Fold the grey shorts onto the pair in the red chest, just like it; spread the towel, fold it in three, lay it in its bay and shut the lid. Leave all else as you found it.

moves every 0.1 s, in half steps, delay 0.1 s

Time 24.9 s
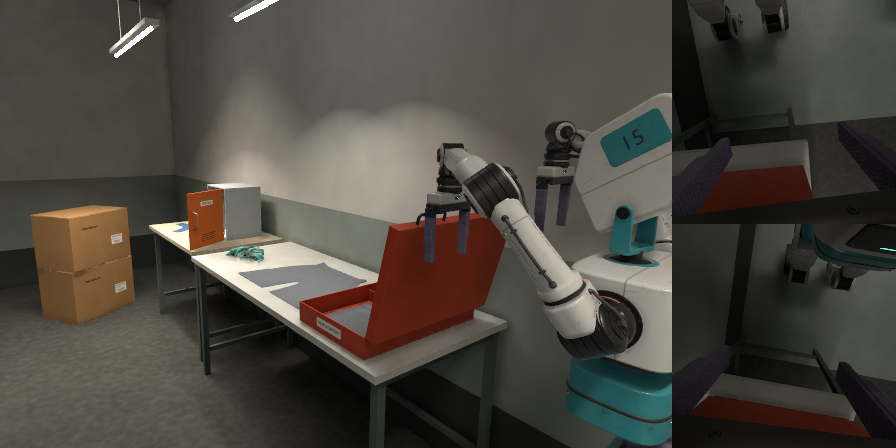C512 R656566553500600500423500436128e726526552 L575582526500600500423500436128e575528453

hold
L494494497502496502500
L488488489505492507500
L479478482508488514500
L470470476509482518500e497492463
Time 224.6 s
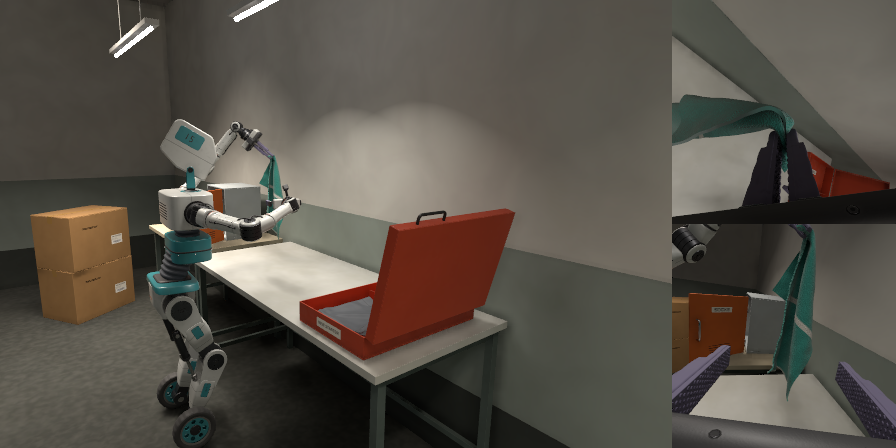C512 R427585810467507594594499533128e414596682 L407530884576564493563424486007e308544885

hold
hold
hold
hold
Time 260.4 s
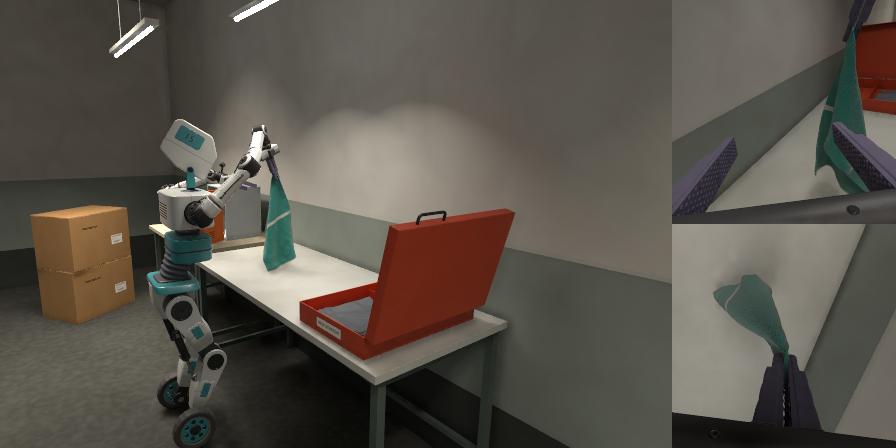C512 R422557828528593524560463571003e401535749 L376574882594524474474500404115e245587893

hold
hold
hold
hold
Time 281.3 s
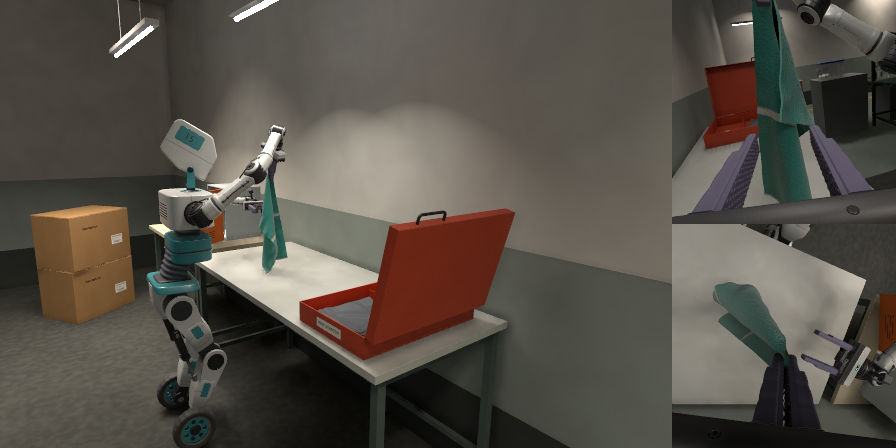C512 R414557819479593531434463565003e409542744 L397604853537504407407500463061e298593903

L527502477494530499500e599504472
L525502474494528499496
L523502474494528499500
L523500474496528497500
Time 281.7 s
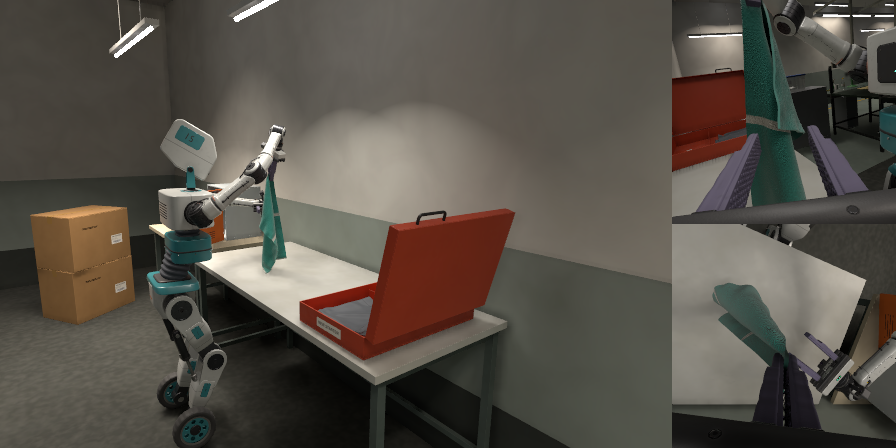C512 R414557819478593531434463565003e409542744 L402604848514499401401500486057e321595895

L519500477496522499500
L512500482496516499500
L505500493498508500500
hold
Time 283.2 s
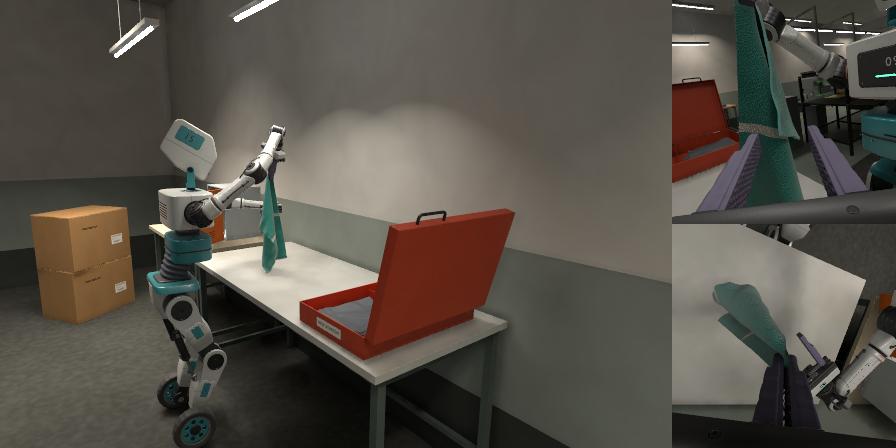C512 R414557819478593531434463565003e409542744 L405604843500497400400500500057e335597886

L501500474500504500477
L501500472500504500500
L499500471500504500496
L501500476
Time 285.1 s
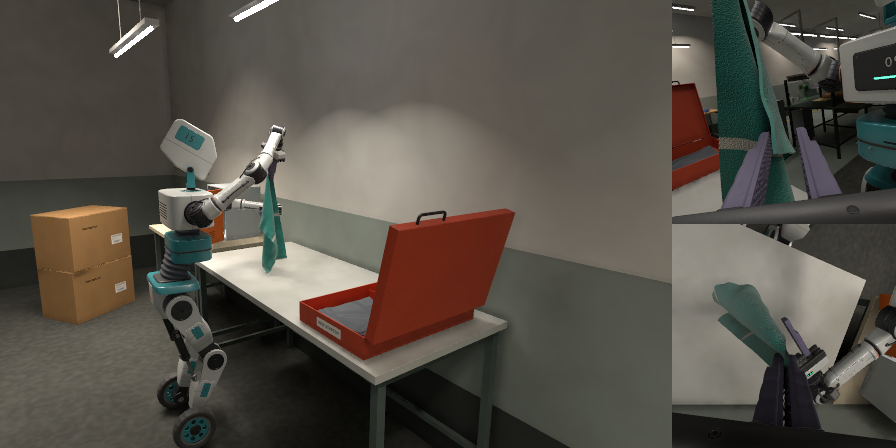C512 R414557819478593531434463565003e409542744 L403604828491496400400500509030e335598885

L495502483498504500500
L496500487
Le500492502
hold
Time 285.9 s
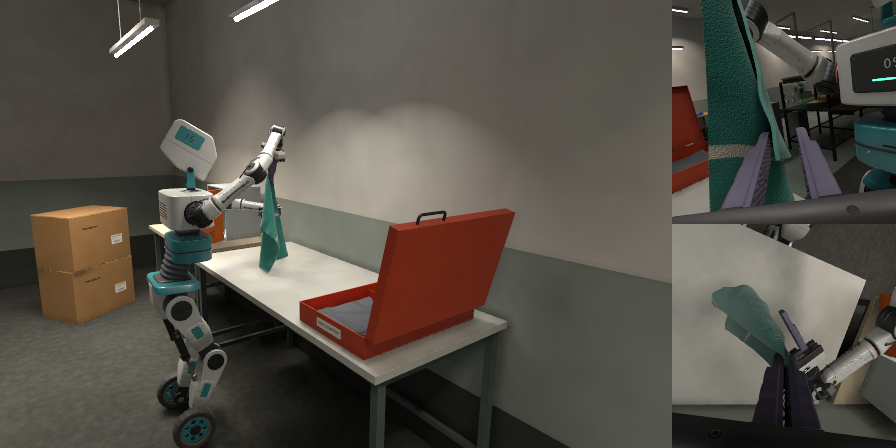C512 R414557819478593531434463565003e409542744 L402604824489495401401501511030e335597885

hold
hold
hold
hold
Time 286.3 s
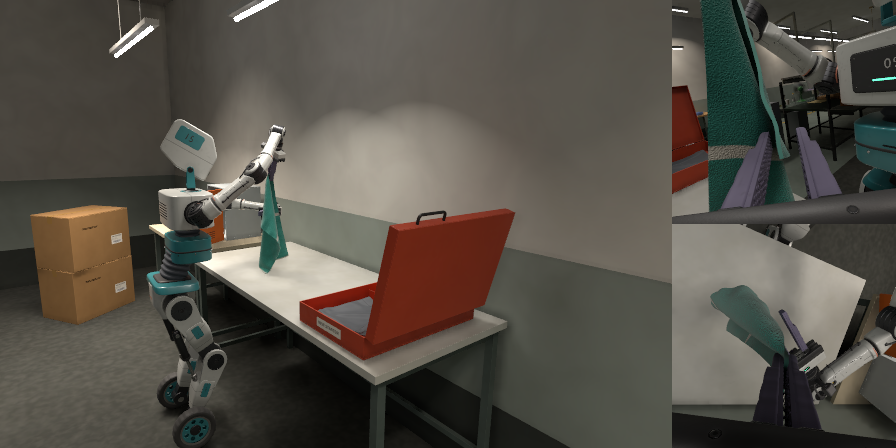C512 R414557819478593531434463565003e409542744 L402604824489495401401501511030e335597885

hold
hold
hold
hold
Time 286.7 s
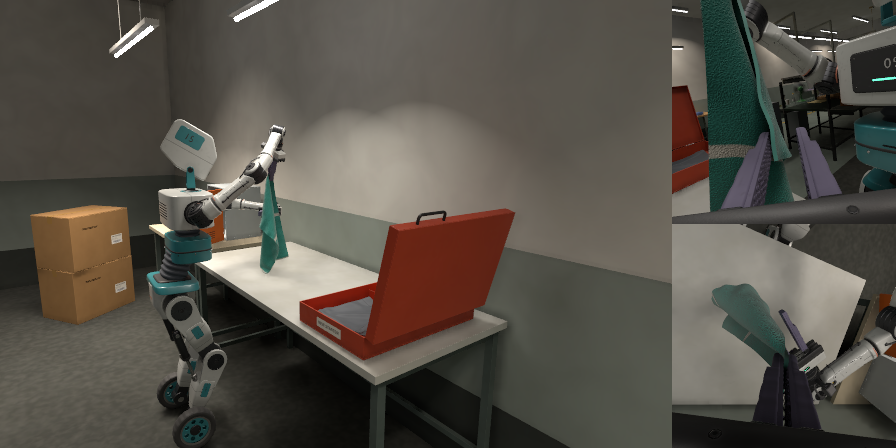C512 R414557819478593531434463565003e409542744 L402604824489495401401501511030e335597885

hold
hold
hold
hold
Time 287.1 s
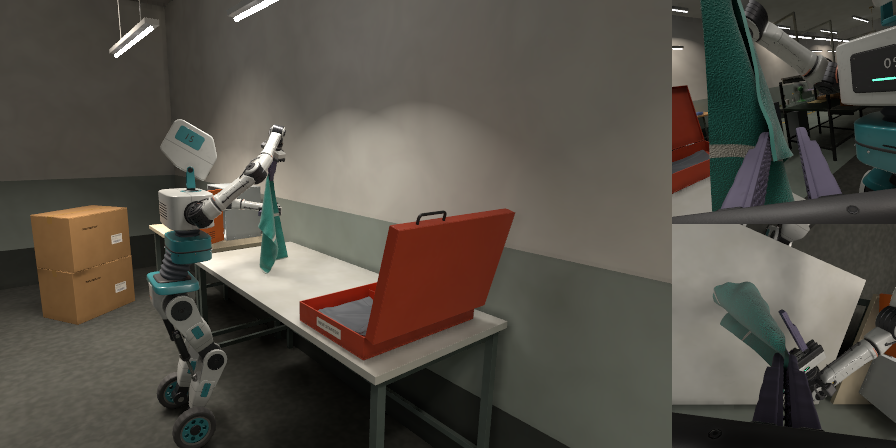C512 R414557819478593531434463565003e409542744 L402604824489495401401501511030e335597885

hold
hold
hold
hold
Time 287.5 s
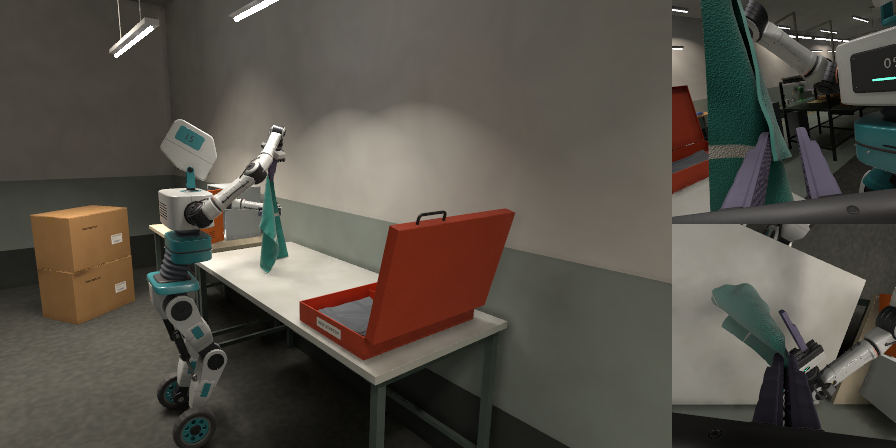C512 R414557819478593531434463565003e409542744 L402604824489495401401501511030e335597885

hold
hold
hold
hold
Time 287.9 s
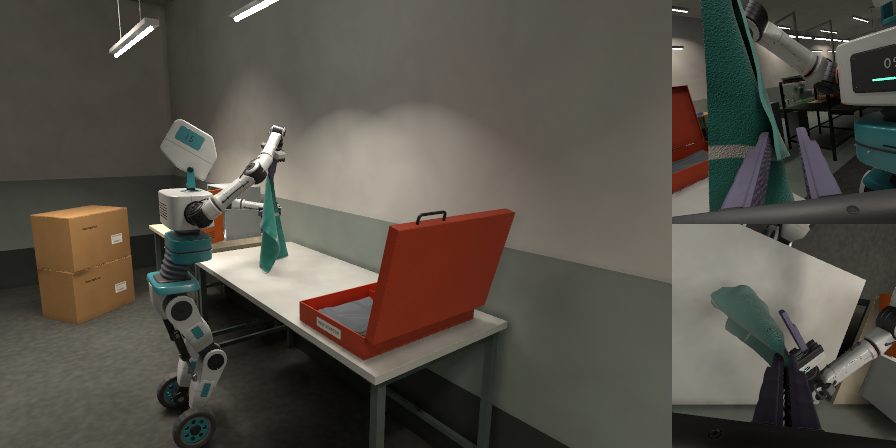C512 R414557819478593531434463565003e409542744 L402604824489495401401501511030e335597885

L500500500500500502470
hold
hold
hold
hold
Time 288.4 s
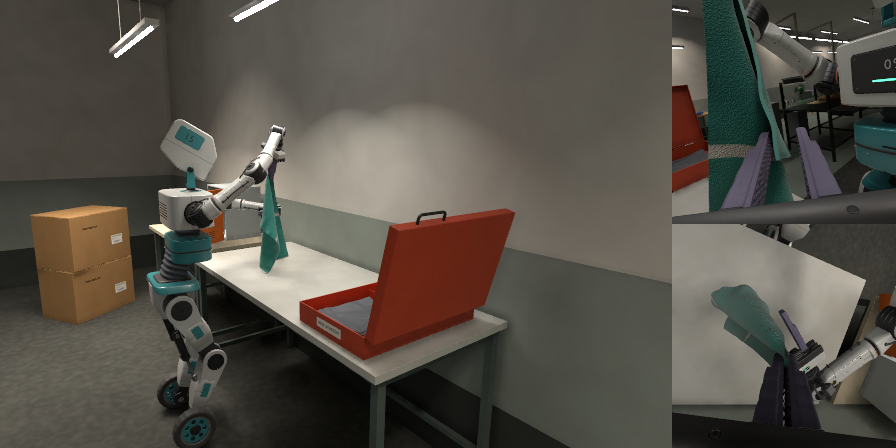C512 R414557819478593531434463565003e409542744 L402604824489495401401500511013e335597885

hold
hold
hold
hold
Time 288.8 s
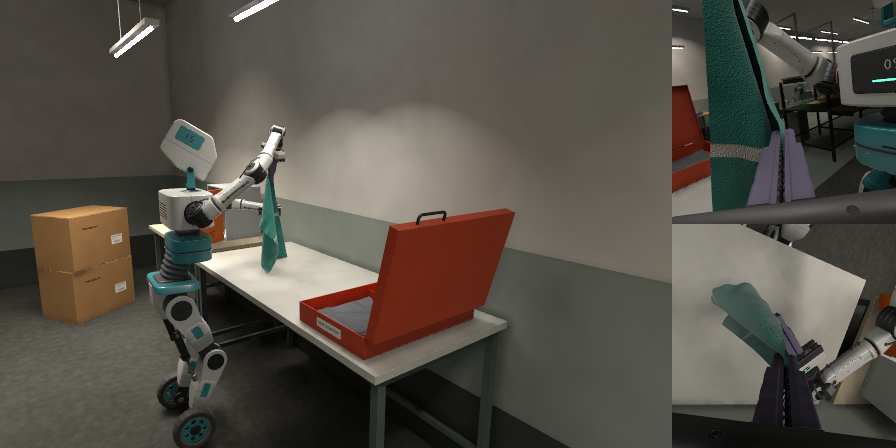C512 R414557819478593531434463565003e409542744 L402604824489495401401500511003e335597885

hold
hold
hold
hold
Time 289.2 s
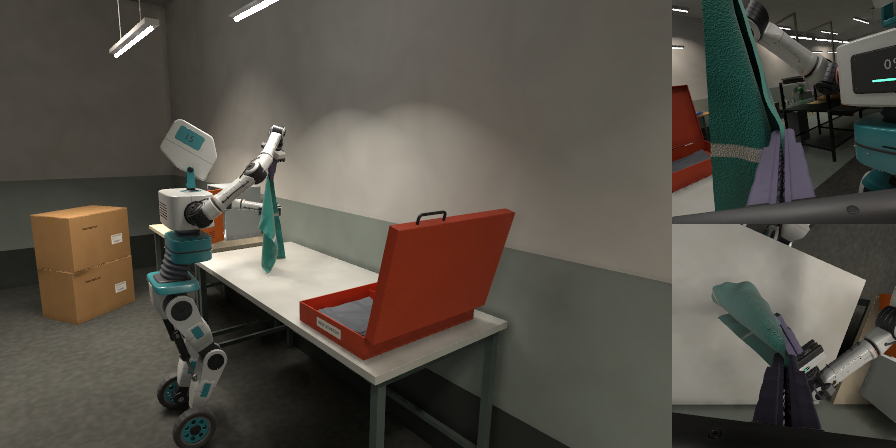C512 R414557819478593531434463565003e409542744 L402604824489495401401500511003e335597885

hold
hold
hold
hold
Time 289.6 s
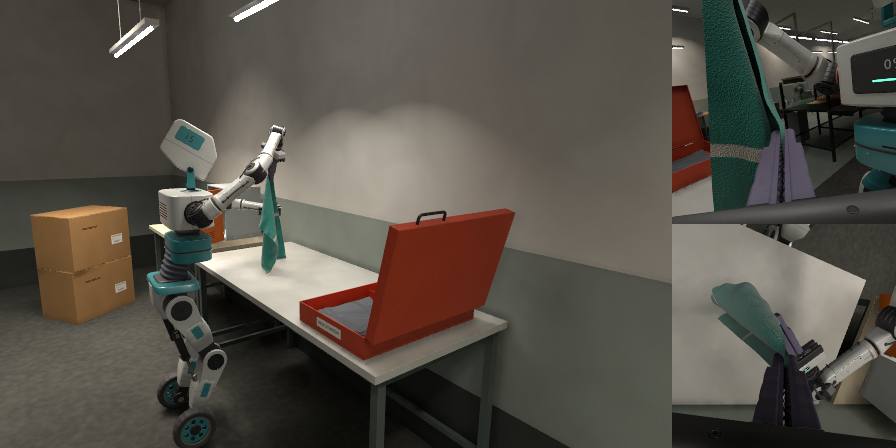C512 R414557819478593531434463565003e409542744 L402604824489495401401500511003e335597885

hold
hold
hold
hold
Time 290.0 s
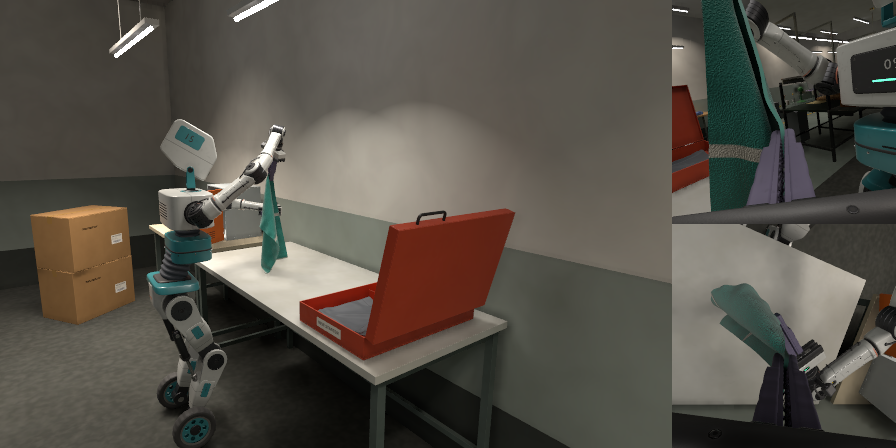C512 R414557819478593531434463565003e409542744 L402604824489495401401500511003e335597885

hold
hold
hold
R504500503502504502500 L501498504502494498500
R507498505503510505500 L504496511504486499500
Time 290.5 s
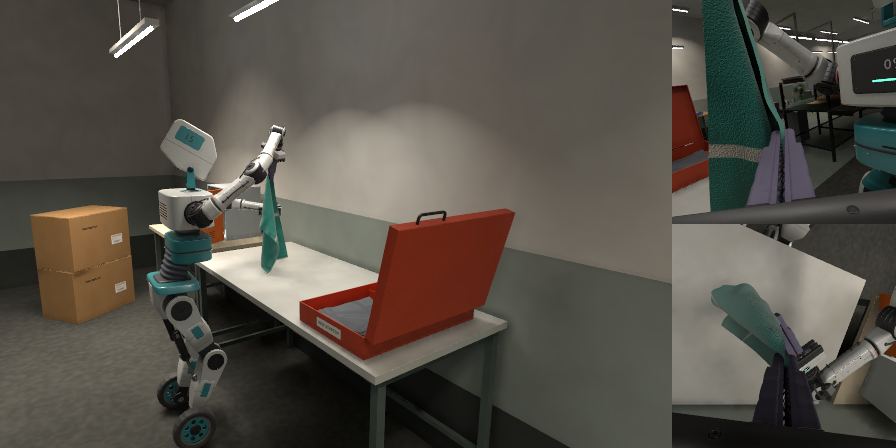C512 R414557819478592532435462566003e409542744 L402604824491495401400500509003e334597886

R511498508505514507500 L506494520506480501500
R512500511507516507500 L508494524508476502500
R514500511509516508500 L509492526508472502500
R514498511509516508500 L509490526508472502500
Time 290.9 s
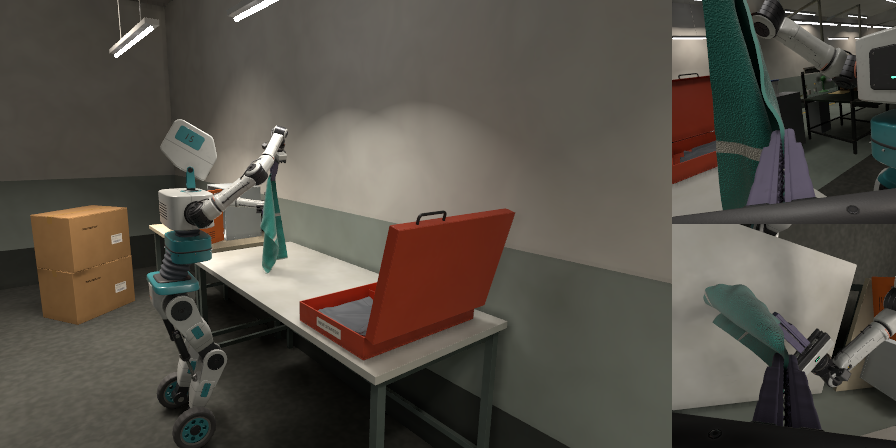C512 R417557822477590538445456571003e411544742 L404602829509501400400499491003e323594894

R514498511508518510500 L507488526508472502500
R515498509508518510500 L507488526508472502500
R515498509508518510500 L509488528508472500500
R512498511508518510500 L507488528510474500500
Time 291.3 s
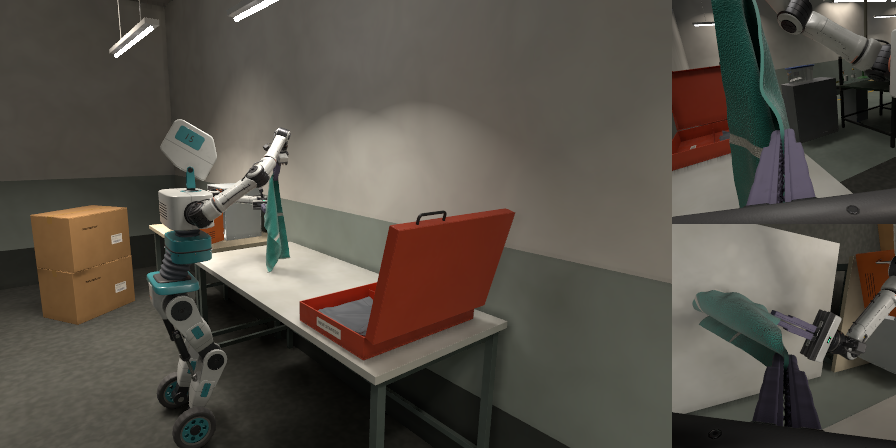C512 R420556824477585547459448575003e413546739 L406599835530507405405500470003e310590900

R515500509507518507500 L505488527514478501500e459462512
R515500509507516507500 L505490527520482502500e466454508
R515498509507516507500 L504488529524484503500e473462505
R513498509507516507500 L502486531526484503500e473462503
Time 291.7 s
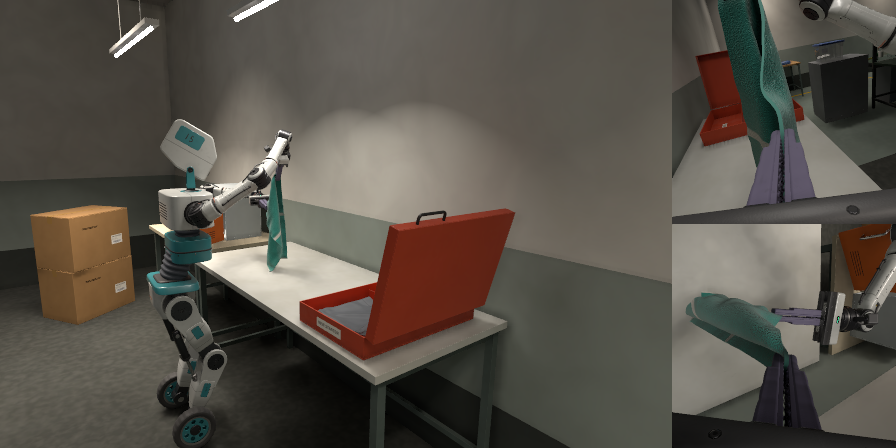C512 R423556826478581554472442576003e415548735 L407597841543521412410504456003e302582902

R513500509507516507500 L503484529524486501500e476456499
R513498507507516507500 L502482531524486501500e478458498
R513498509507516507500 L503482529526484503500
R515498509507516507500 L502482531526484503500
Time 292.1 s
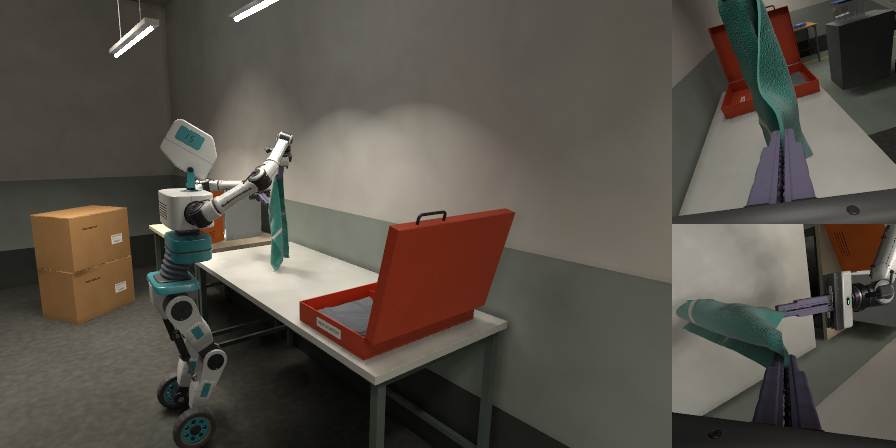C512 R426556828481578560484437576003e416550732 L407593848553537423415512448003e297573902

R515498509507514507500 L503480529524484501500
R515500509509514508500 L504480529524486501500
R515500509508516510500 L504480529526488503500
R515498507506518509500 L506478530526490501500
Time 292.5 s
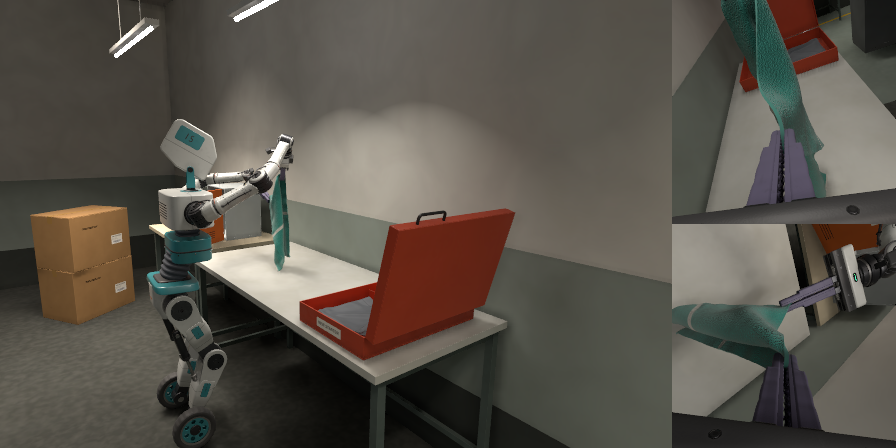C512 R429556830484573566497432574003e418552729 L408588855559551438421522443003e293564900

R515498507507518507500 L504476529526492501500
R515498509507516507500 L503474529528492501500
R515498509509516508500 L504472529529492499500
R517498509509518508500 L506470530529492499500
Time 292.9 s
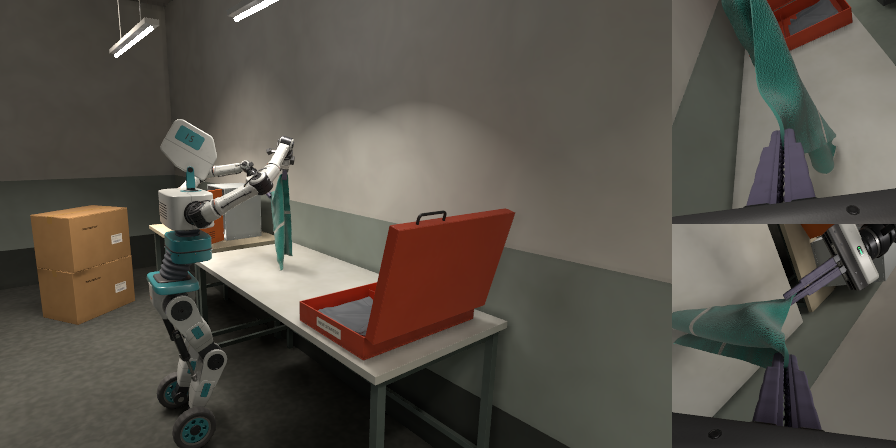C512 R432555832489569572511429570003e419553726 L409583862562563454424533444003e293556896

R517498509506518509500 L507470528529492499500e505456476
R517500509506516509500 L507468526528492501500e505456473
R515500507509516508500 L509468526528492501500e509460473
R517498507509518508500 L512468525529492499500e509462473
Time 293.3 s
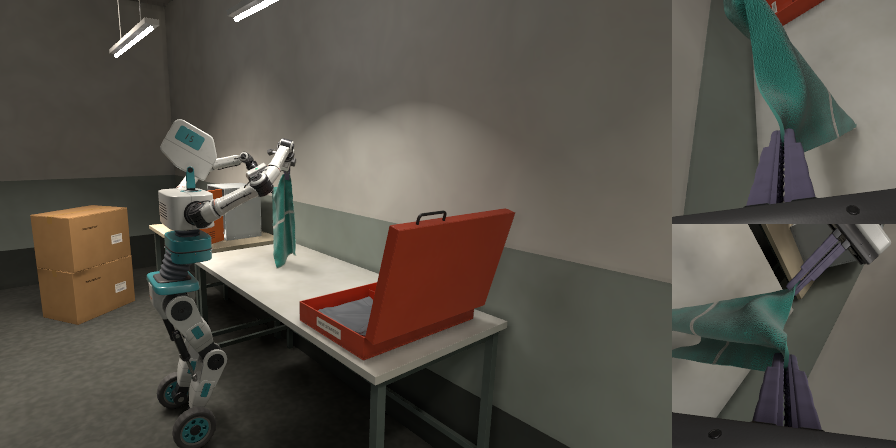C512 R436555834494564577524426563003e419555724 L410576868564572472427545448003e295546891

R517498507508518510500 L512468521527490497500e505464474
R517498509506518509500 L514468521525488495500e501466474
R517498509507518507500 L516468521526488493500e501466472
R517498507509518508500 L514466521526488493500e502468470
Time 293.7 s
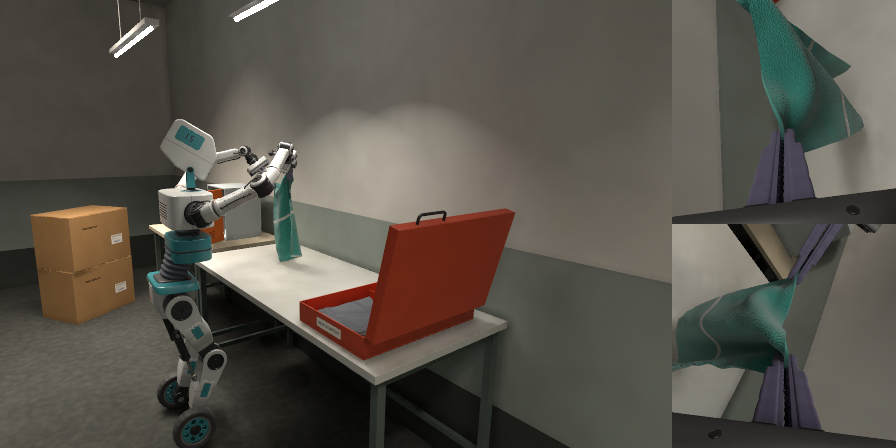C512 R440555836501560580537425555003e420555721 L414569873568573492433557452003e296539885

R517498507509518508500 L514464521524486494500e504468470
R517498507509518508500 L515464519524486494500e506468469
R517498507508518510500 L515464519526486493500
R517500507508516510500 L515466519526488493500
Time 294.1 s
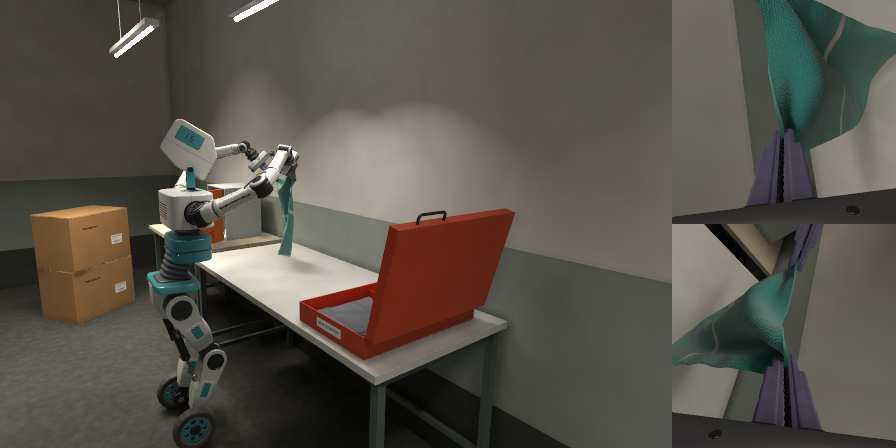C512 R444555838508555583549425544003e420556719 L417560877571570513440568458003e297532878

R513500507505514505500 L511472516519490496500e511490484
R509500504503510505500 L508478512513492496500e511498494
R506498503504506503500 L505490507509496498500
L502496500
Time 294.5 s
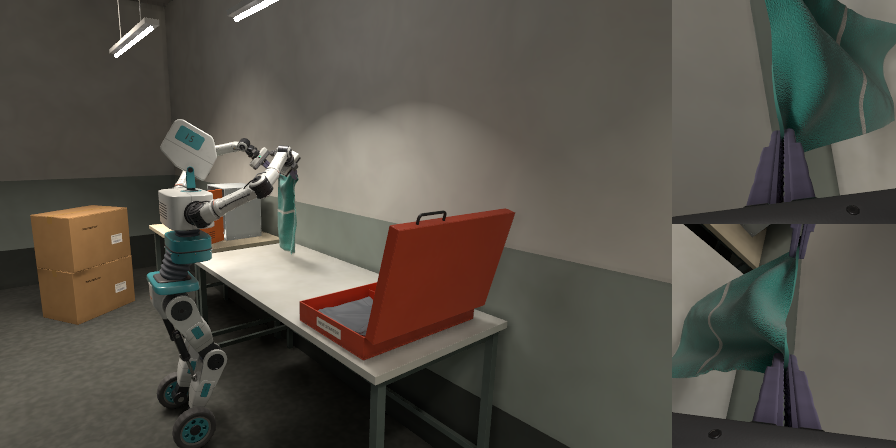C512 R446555839513552584555426538003e420556718 L419556880571566525444574462003e299530875

hold
hold
hold
hold
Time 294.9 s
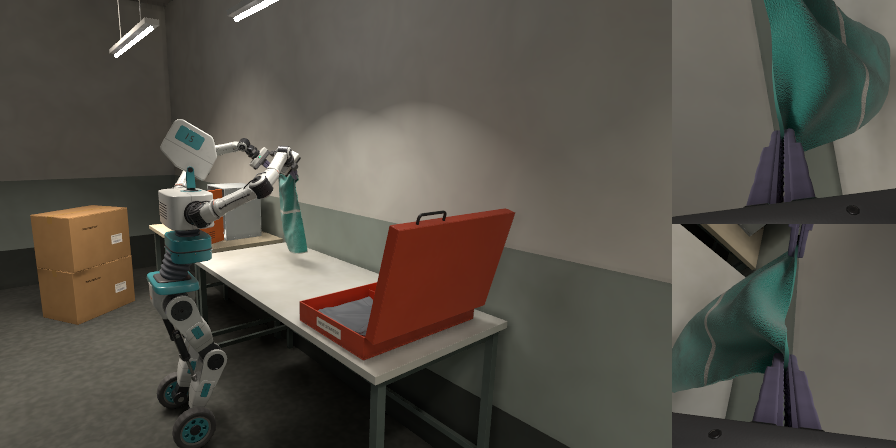C512 R446555839513552584555426537003e420556718 L419556880571566525445574462003e299530875

hold
hold
hold
hold
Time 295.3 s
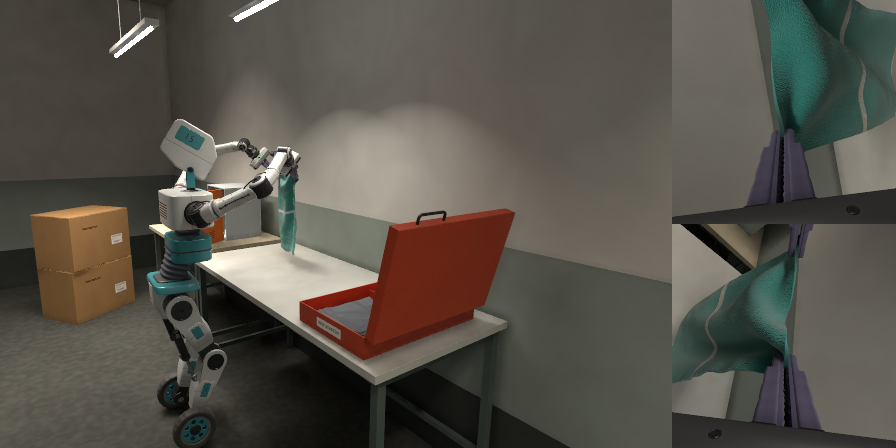C512 R446555839513552584555426538003e420556718 L419556880571566525445574462003e299530875

hold
hold
hold
hold
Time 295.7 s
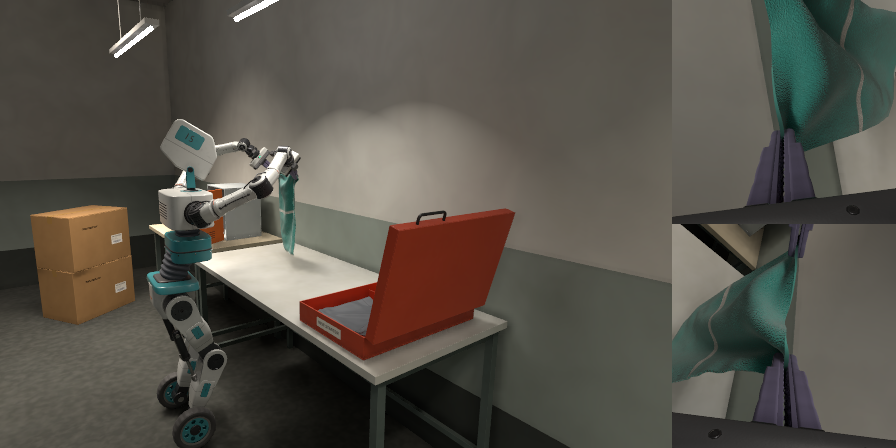C512 R446555839513552584555426538003e420556718 L419556880571566525445574462003e299530875

hold
hold
hold
hold
